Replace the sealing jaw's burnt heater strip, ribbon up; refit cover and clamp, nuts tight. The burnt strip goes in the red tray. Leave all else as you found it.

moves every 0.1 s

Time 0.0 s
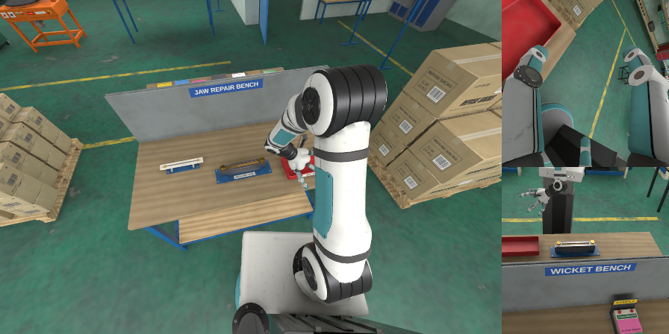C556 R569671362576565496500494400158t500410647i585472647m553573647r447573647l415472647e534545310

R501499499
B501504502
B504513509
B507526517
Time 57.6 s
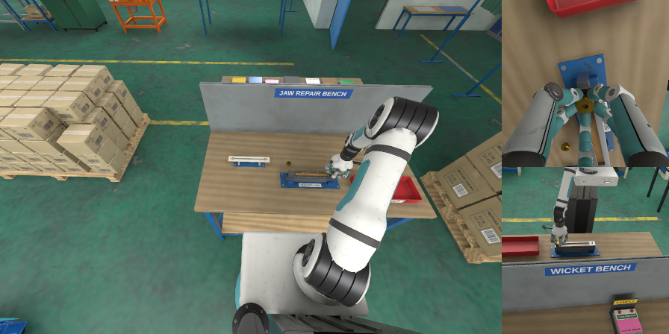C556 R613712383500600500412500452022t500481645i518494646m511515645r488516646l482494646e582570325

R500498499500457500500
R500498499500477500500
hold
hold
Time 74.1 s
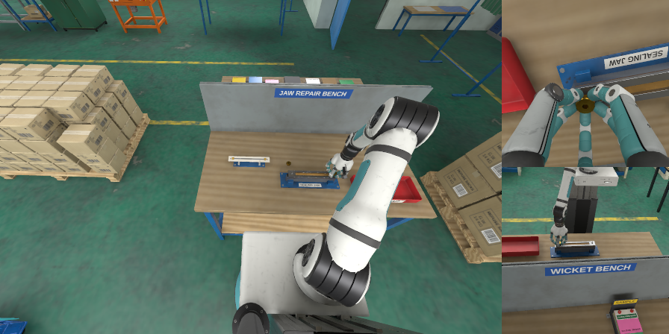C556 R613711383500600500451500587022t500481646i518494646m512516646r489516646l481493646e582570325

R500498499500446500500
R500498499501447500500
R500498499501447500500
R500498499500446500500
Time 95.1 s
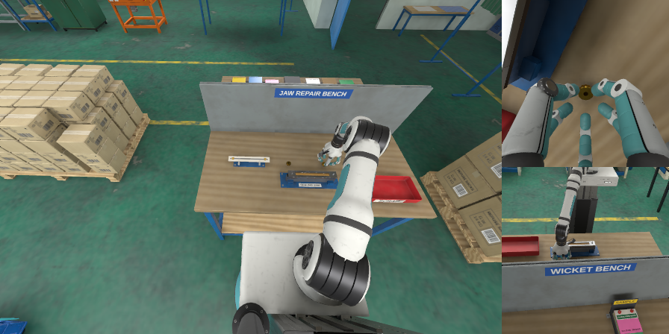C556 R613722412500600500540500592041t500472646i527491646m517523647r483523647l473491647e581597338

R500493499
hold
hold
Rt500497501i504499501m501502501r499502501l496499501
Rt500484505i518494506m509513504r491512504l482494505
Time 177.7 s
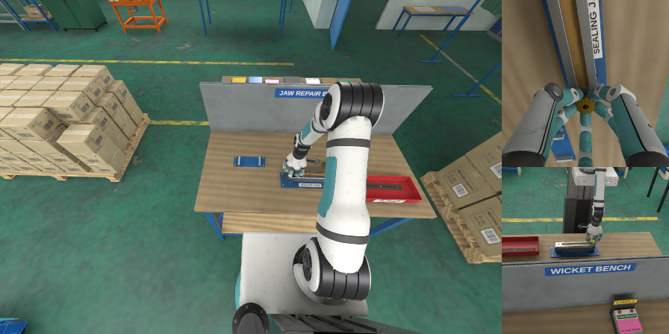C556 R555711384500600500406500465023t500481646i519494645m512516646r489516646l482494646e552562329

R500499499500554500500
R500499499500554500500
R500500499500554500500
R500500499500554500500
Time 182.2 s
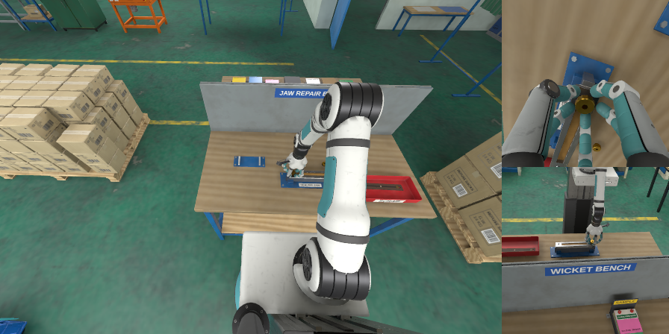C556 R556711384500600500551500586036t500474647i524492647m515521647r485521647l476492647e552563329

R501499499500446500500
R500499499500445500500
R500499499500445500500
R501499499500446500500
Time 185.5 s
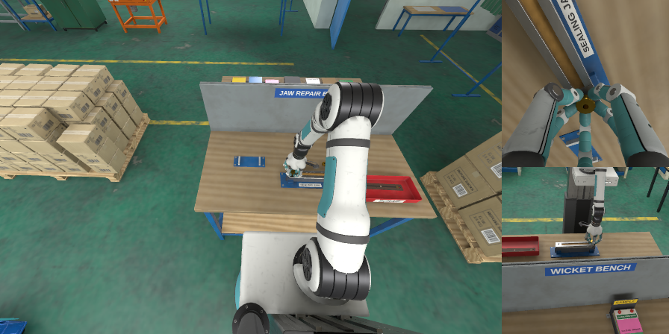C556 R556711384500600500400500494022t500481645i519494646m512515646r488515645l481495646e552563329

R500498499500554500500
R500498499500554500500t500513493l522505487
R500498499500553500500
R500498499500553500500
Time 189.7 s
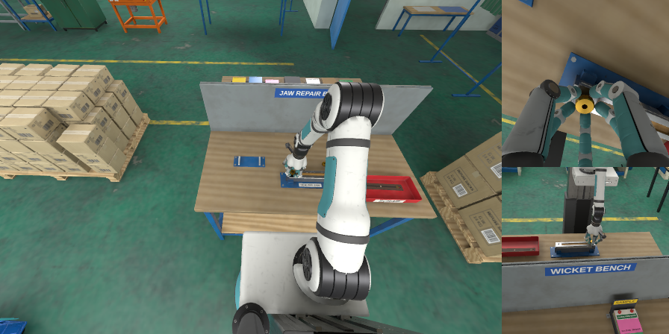C556 R556711384500600500591500459033t500476646i523492646m515520647r486520646l477492647e552562329

R501499498500446500500t500499500m501501499l498500499
R501499499500445500500i501500500r499500500
R501499499500445500500t500499501m500501500
R500499499500446500500t500499501r499501500
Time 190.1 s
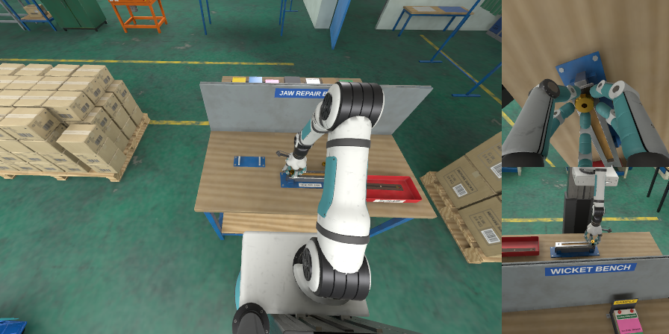C556 R556711384500600500593500537034t500475646i524492647m515520646r485520646l475492646e552562329

R500499499500446500500
R500499499500446500500
R501499499500446500500
R501499499500446500500
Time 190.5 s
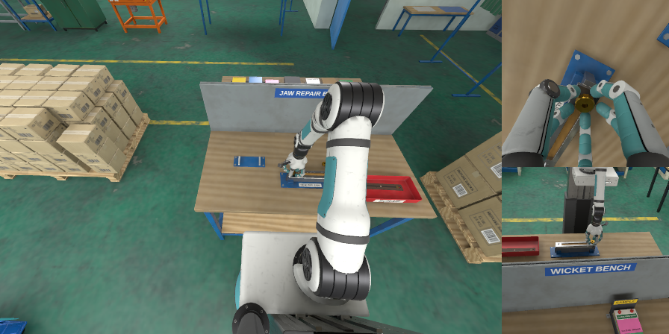C556 R556711384500600501539499592036t500474647i524492647m515521647r485521646l475492646e552562329

R501499499500446500500
R501499499500446500500
R501499499500445500500
R500499499500445500500
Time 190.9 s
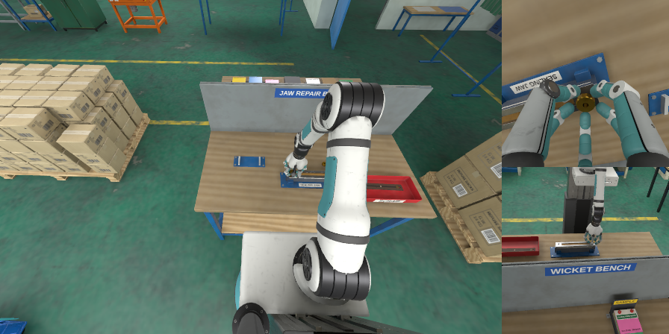C556 R556711384500600500461500592036t500474647i524492647m515521647r484521646l475492646e552562329

R500499499500446500500
R501499499500446500500
R501499499500446500500
R501499499500446500500
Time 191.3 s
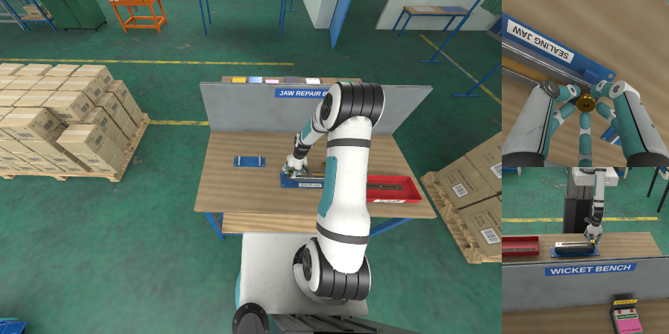C556 R556711384500600500407500537036t500474647i524492647m515521647r484521646l475492646e552562329

R500499499500446500500
R500499499500446500500
R501499499501445500500
R501499499501445500500
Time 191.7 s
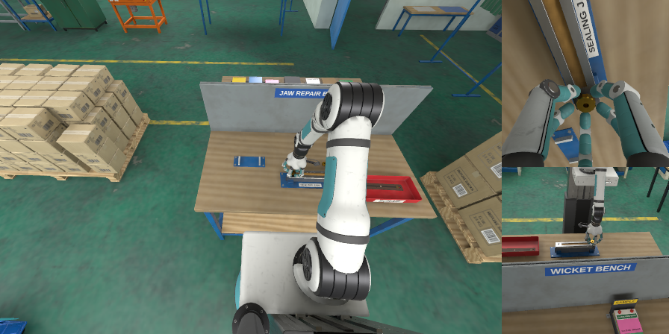C556 R556711384500600500409500459036t500474647i524492647m515521647r484521646l475492646e552562329

R501499499500446500500
R500499499500446500500
R500499499500456500500
R501499499500477500500
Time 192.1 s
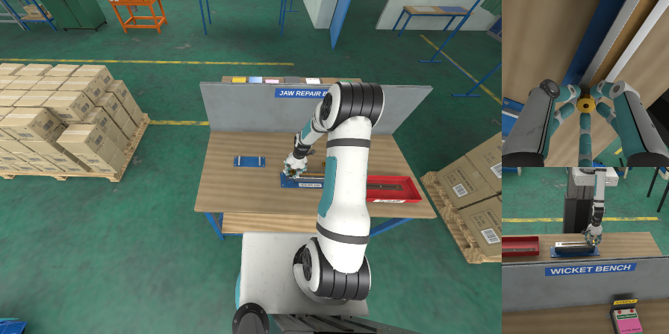C556 R556711384500600500461500408036t500474647i524492647m515521647r484521646l475492646e552562329

R501499499500493500500
hold
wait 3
R500500499
hold
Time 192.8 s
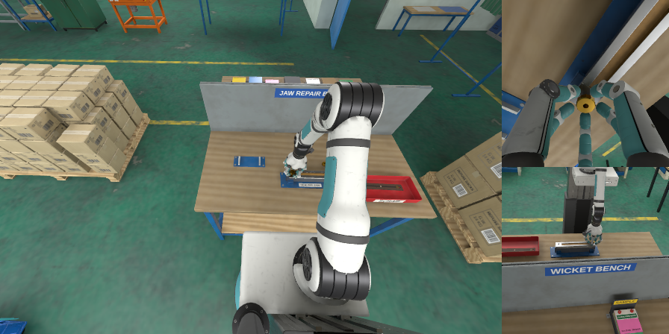C556 R556711384500600500467500406036t500474647i524492647m515521647r484521646l475492646e552562329

hold
R501499499
hold
Rt500501500i499500500m499499500
R501499499500501500500t500505500i495501500m497496500r502497500l504501500
R501499499500502500500m497496500
R501499499501502500500t500505500i495502500m497495500r503497500
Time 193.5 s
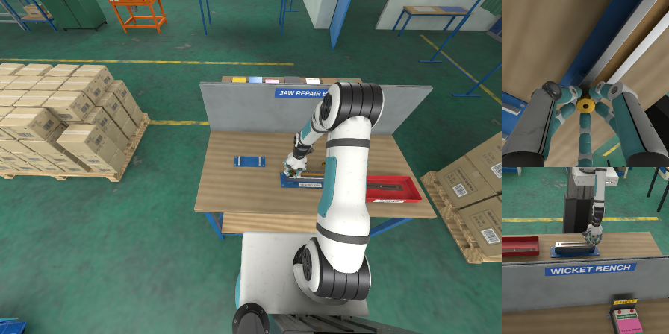C556 R556711384500600500465500406030t500478647i521493647m513518647r486519646l477493646e552563329

R500499499501503500500t500505500i495502500m497496500r503497500l504501500
R500499499500507500500m500499499r501499500l504501500
R500500499500514500500t500500499i500500499r500501500
R500500499500529500500t500504498i494503497m495494497r503495498l503501498
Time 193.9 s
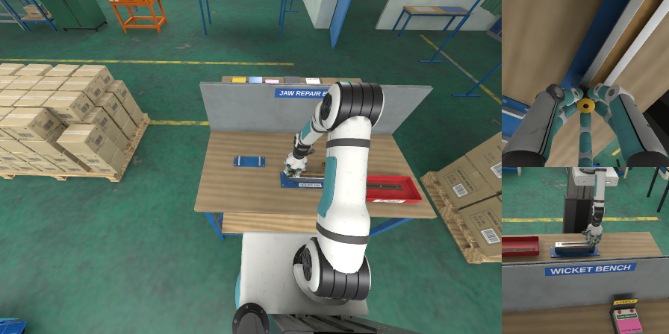C556 R556711384500600500455500411027t500481647i519493648m514518647r487519647l480494647e552562329

R500500498500544500500t500510495i486506492m489486492r508488493l511503494
R501499498500552501500t500515492i478509487m484481487r513482488l518505489
R500499499500553501500t500516491i477510485m484480485r513483487l520506487
R500499499500553500500i478510486m485481486
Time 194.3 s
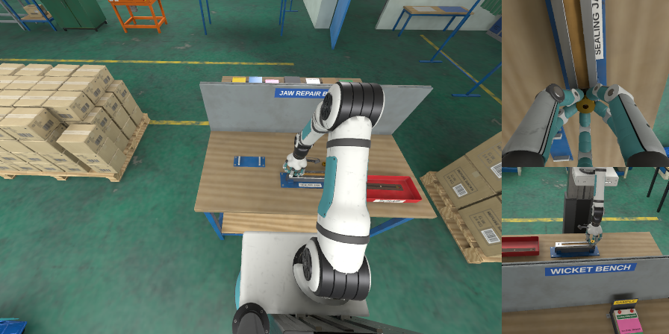C556 R556711384500600500408500461023t500482646i517492646m512516647r487516646l481494645e552562329

R500499500500553500500i479510486r514484488l520505488
R500499500500554500500
R500499500500554500500i479511486
R500499500500553500500
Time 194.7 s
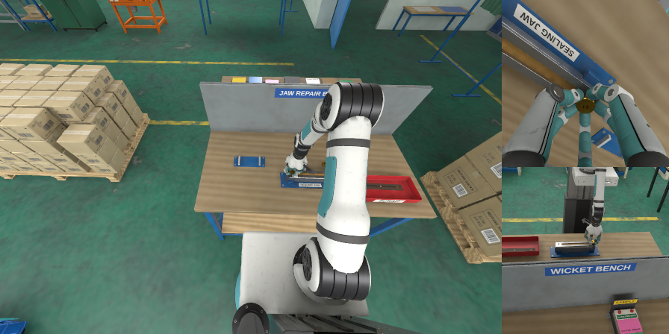C556 R556711384500600500407500537022t500482646i517492646m512516647r488516646l482495645e552563329

R500499500501553500500
R500499500501554500500
R500499500500554500500
R500499501500553500500
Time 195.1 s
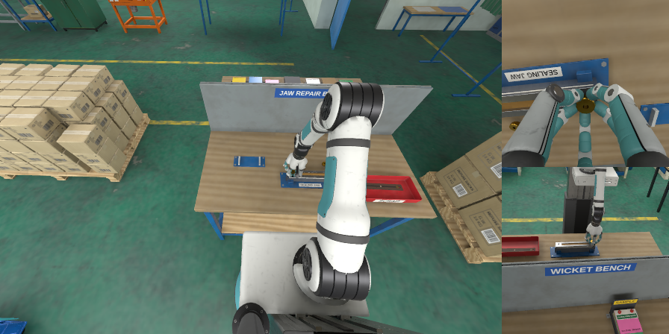C556 R556711384500600500461500592022t500482646i517493646m512516647r488516646l482495645e552563329

R500499501500553500500i479512486m484481486r514485488l520503488
R501498501501553500500
R501499501501554500500
R501499501500554500500
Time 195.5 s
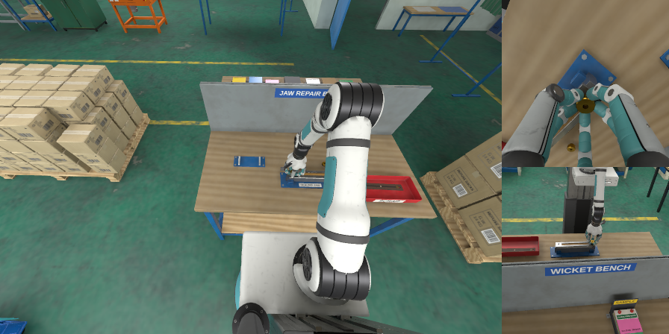C556 R556711384500600500537500593022t500482646i517493646m512516647r487516646l482494645e552563329

R501498501500553500500
R501499500500553499500
R501499500500553499500m485481486r516486488
R501499500501554500500
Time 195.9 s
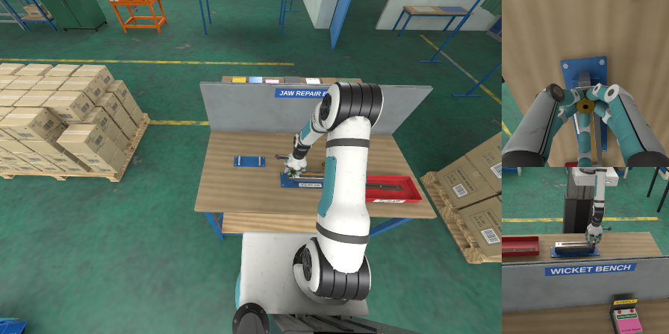C556 R555711384500600500592500540022t500482646i517493646m511516647r487516646l482494645e552563329

R502499500501554500500
R502499500500553500500
R502499500500553500500
R502499499500554500500
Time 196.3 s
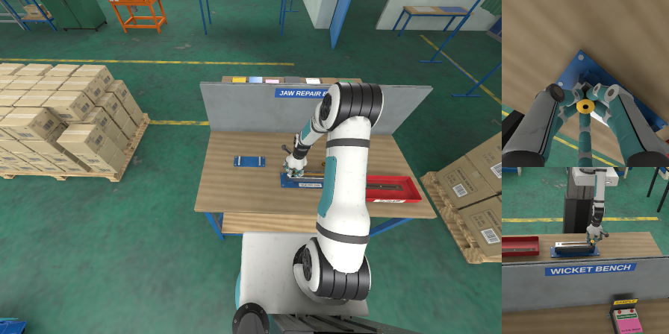C556 R556711384500600500593500464022t500482646i517493646m511516647r487516646l482494645e552563329

R501499499500554500500
R501499499500553500500
R501499499500553500500
R501499499500545500500
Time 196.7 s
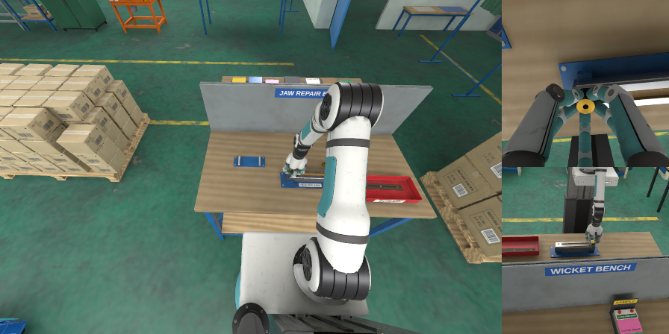C556 R556711384500600500540500409023t500482646i517493646m512516647r487516646l482494645e552563329

R501499499500526500500
Rt500514492i481512487m486482487r516487489l518503489
Rt500510495i485511491m489486491r513491492l514501493
hold
Rt500506497i491506495m493491495r508494496l508501496
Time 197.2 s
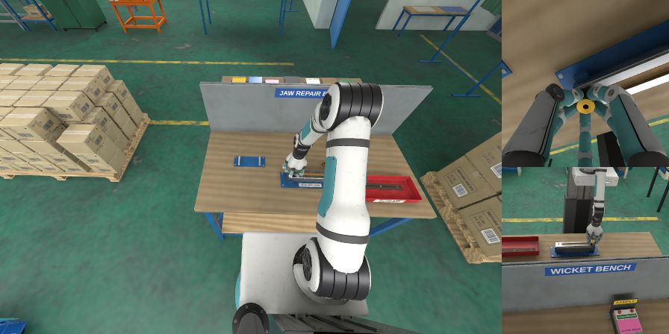C556 R556711384500600500519500402023t500482646i518493647m512516647r488517646l481494645e552563329

R501499499500499500500t500501499i498501499m499498499r501499499l502500499
R501499499500498500500t500499500i500500499m500500499r500500499l500500499
R501499499500496501500r500500499l500500499
R501499499500488501500i500500499m500500499l500500499
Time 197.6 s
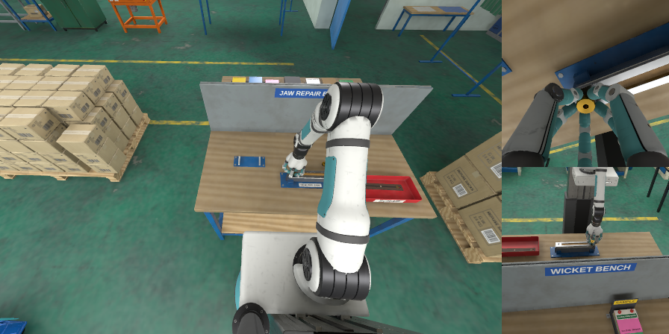C556 R556711384500600500522500402027t500480646i519493647m513518647r486517646l480494646e552563329

R501499499500469500500t500499500i501500500m501500500r500501500l499500500
R500499499500453500500t500496499i504499500m503503500r499504500l497499500
R500499499500446500500t500494500i505499500m504504500r498505500l495498501
R501499499501445500500t500495500m503504500
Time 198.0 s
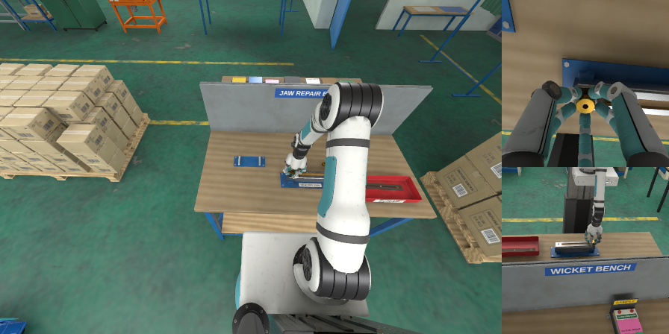C556 R556711384500600500573500431033t500476646i522492646m515520647r485520646l477493646e552563329

R501499499501446500500m501502500r500501501l498499501
R501499498500446500500
R501499499499445500500i501500500
R501499499500445500500m499499500
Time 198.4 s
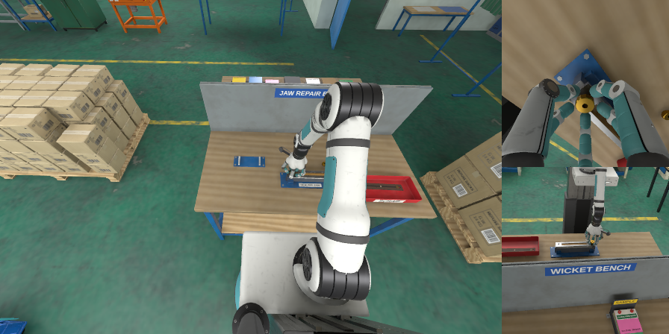C556 R556711384500600500600500504037t500473646i524492646m516522647r484522647l475492647e552563329

R501499499500446501500t500501500
R500499499500446500500
R500500499500446500500
R500500499500445500500
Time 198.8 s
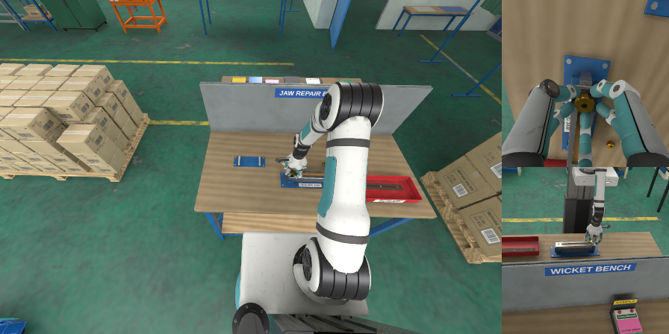C556 R555711384500600500567500574036t500474646i525492646m515521647r485521647l475492647e552563329

R501499499500445500500
R501499499500446500500
R501499499500446500500
R501499499500446500500
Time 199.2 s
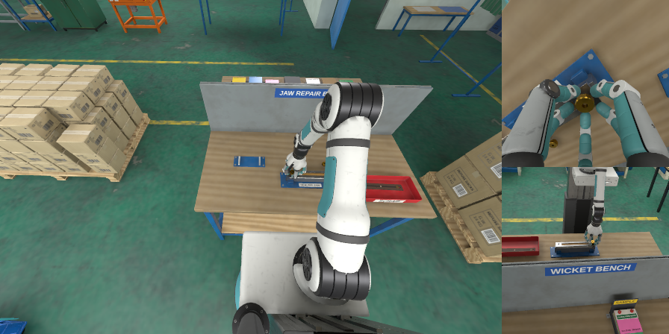C556 R556711384500600500493500600036t500474646i525492646m515521647r485521647l475492647e552563329

R501499499500445500500
R500499499500445500500
R500499499500446500500
R501499499500446500500
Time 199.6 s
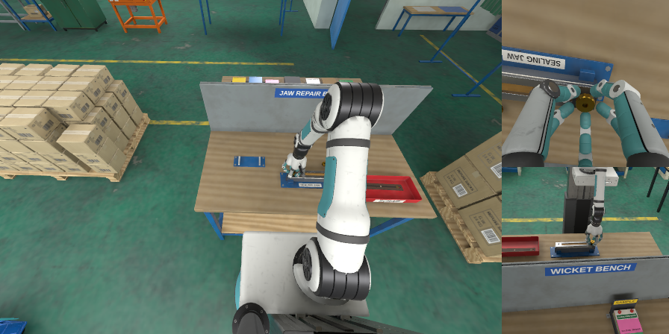C556 R556711384500600500424500565036t500474646i525492646m515521647r485521647l475492647e552563329

R501499499500445500500
R501499499500445500500
R500499499500446500500
R500499499500446500500
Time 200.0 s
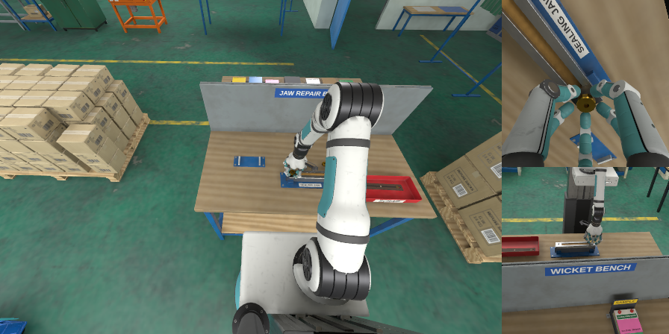C556 R556711384500600500400500490036t500474646i525492646m515521647r485521647l475492647e552563329

R501499499500446500500
R501499499500445500500
R501500499500445500500
R500500499501446500500
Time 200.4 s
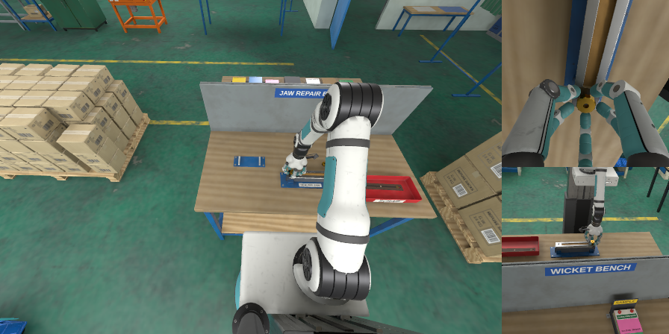C556 R556711384500600500438500422036t500474646i525492646m515521647r485521647l475492647e552563329

R501499499501462501500
R501498498500483500500
hold
R500499499500500500500
